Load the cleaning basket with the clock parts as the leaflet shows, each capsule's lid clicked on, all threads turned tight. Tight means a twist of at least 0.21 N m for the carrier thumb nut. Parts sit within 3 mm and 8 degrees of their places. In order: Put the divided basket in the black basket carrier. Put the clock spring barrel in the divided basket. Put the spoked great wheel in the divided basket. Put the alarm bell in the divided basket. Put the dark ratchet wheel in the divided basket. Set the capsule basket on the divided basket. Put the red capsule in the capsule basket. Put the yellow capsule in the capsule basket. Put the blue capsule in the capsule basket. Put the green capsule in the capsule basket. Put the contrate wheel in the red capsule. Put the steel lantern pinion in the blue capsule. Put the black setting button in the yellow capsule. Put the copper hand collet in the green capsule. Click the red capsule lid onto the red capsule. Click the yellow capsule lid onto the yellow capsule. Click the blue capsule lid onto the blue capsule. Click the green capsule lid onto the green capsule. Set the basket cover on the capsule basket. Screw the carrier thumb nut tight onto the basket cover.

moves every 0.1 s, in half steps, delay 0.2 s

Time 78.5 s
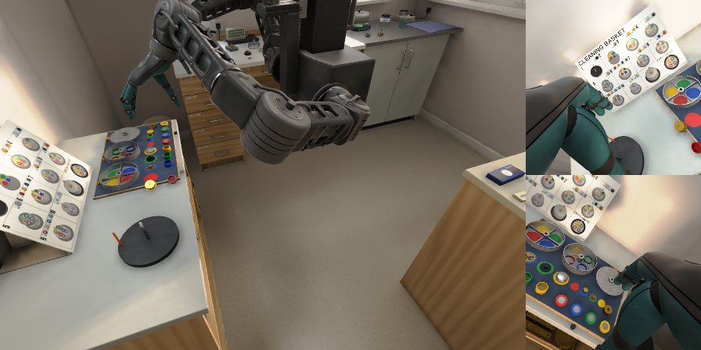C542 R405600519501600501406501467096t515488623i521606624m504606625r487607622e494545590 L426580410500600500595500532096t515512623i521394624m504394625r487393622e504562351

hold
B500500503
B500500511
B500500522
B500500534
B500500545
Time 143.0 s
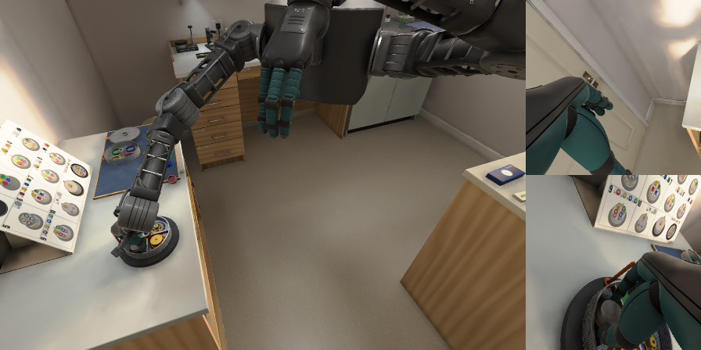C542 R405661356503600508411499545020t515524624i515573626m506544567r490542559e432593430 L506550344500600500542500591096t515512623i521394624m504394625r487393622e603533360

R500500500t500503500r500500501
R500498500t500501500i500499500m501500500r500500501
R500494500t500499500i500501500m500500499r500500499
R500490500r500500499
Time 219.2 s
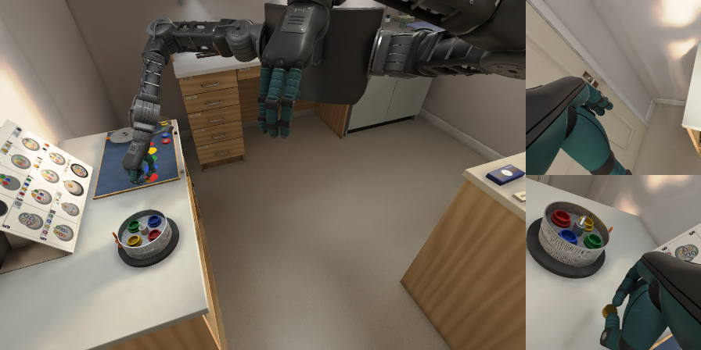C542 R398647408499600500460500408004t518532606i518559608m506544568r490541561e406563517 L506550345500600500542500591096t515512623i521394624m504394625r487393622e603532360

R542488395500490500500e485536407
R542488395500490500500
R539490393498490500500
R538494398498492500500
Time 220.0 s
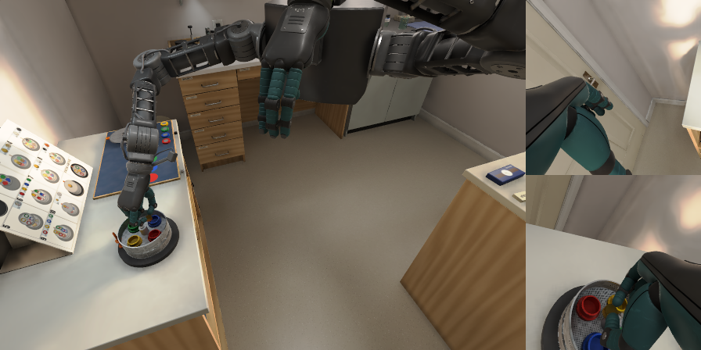C542 R415645365500600500472500404004t518532606i518559608m506544568r490541561e402579479 L506550344500600500542500591096t515512623i521394624m504394625r487393622e603532360

R500528498
hold
R500500500
hold
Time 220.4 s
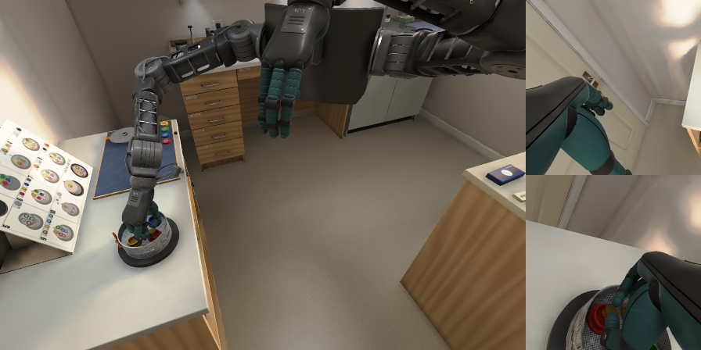C542 R417652361500600499472499404004t518532606i518559608m506544568r490541561e404583472 L506550345500600500542500591096t515512623i521394624m504394625r487393622e603532360

hold
hold
R500504502
R503510503
R503512503
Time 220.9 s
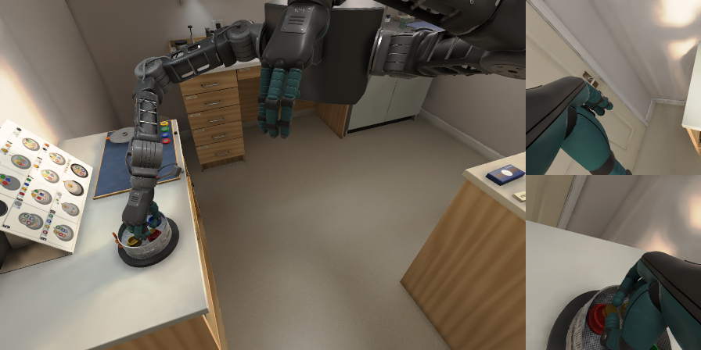C542 R417652361499600499472499404004t518532606i518559608m506544568r490541561e404583472 L506550345500600500542500591096t515512623i521394624m504394625r487393622e603533360

R502510500
R500508498
R498506500
hold
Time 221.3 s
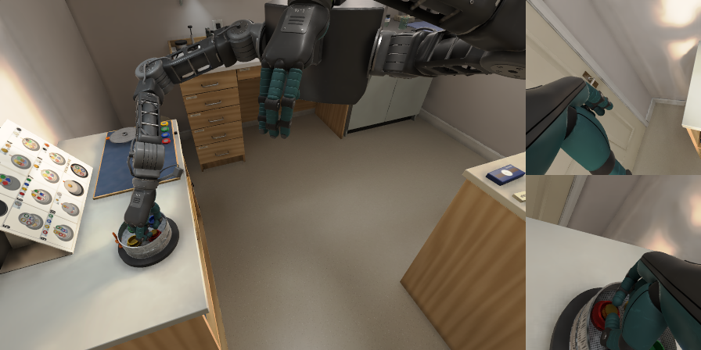C542 R417654361500600499472499404004t518532606i518559608m506544568r490541561e404584472 L506550345500600500542500591096t515512623i521394624m504394625r487393622e603533360

R500502500
hold
hold
Rt499501500
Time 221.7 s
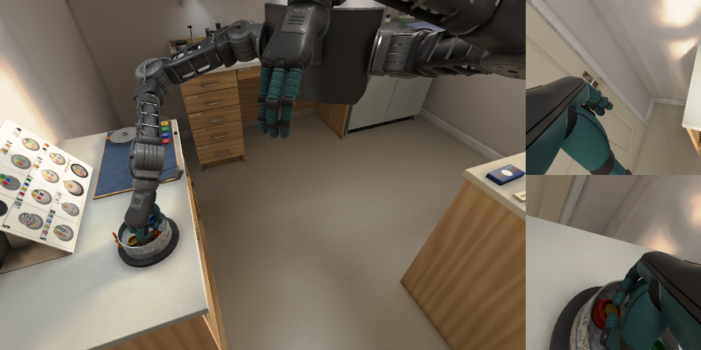C542 R417655361499600499472499404004t518532606i518559608m506544568r490541561e405585472 L506550345500600500542500591096t515512623i521394624m504394625r487393622e603532360

Rt500501500i500499500
Rt500499500i500501500
Rt500496500i499504500
Ri499505500
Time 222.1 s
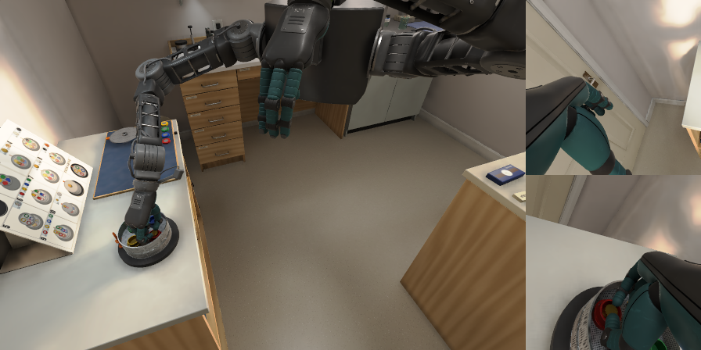C542 R417655361500600499472499404004t517532607i518559608m506544568r490541561e405585472 L506550345500600500542500591096t515512623i521394624m504394625r487393622e603532360

Rt500499500m500500502r500499502
R500496500m500499505r500499504
R499478504
R499462513r500500503
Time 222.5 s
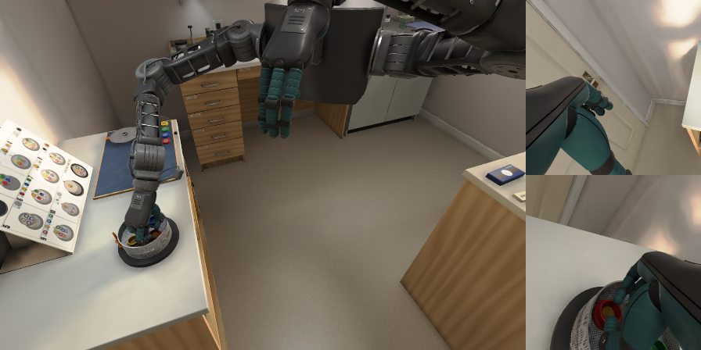C542 R417655361500600499472499404010t517529607i518564608m506544568r490541561e405585472 L506550345500600500542500591096t515512623i521394624m504394625r487393622e603532360

R496462542500494502500m500500502
R496476575501488504500e485466570
R497496602502484508500
R497510610500480508500
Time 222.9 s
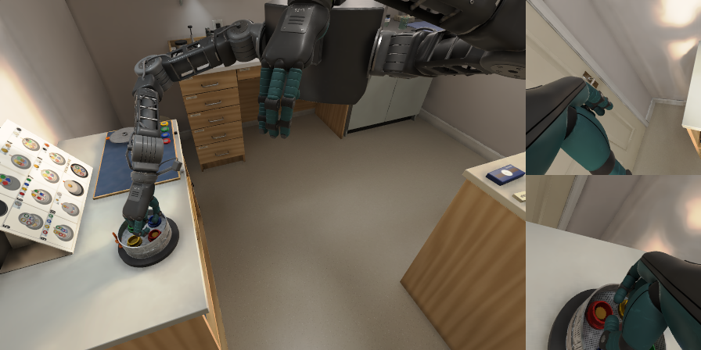C542 R417649365499600499474499404009t517530606i517564608m506543573r490540566e403582477 L506550344500600500542500591096t515512623i521394624m504394625r487393622e603533360

R497518612500474508500
R495518613500472510500
R495516613501472512500
R495518613501472512500
